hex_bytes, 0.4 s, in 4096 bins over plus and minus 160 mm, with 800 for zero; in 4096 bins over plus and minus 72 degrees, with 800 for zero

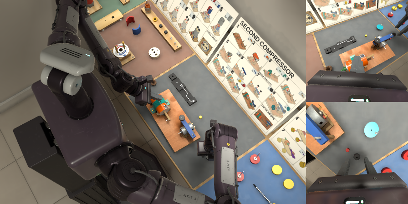R 138 1464 377, 0 100 0, 100 0 0, 44. L -67 1395 610, 64 77 0, 0 0 -100, 0. Base. Camera 1516, -6 92 39, 100 7 0

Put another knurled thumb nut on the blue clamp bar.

7F47FD96A8037FC8009938018057F8800800800FFF800800800
